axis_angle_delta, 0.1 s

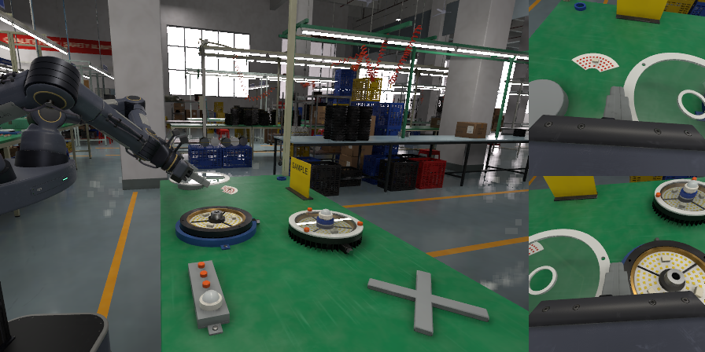R 673 -8 123, 79 22 -57, 28 -96 1, 0. L 603 223 122, 78 26 -58, 31 -95 -1, 0. Base. Camera 779 -1024 385, 9 97 -22, 100 -9 3

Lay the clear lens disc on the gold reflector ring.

right position: 1.4 -4.2 0.2; rotation: 0.23 0.07 0.97 3.0
left position: 0.9 -5.8 0.2; rotation: -0.33 -0.25 0.91 1.7
base: 0.0 0.0 0.0
